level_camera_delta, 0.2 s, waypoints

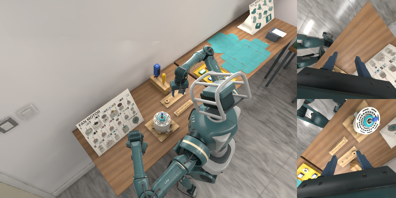R 157 1097 812, -1 100 -1, -98 -1 -18, 60. L -108 1151 431, 0 100 0, -94 0 34, 55. Base. Camera 2147, -3 82 58, 100 4 0

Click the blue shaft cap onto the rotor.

done
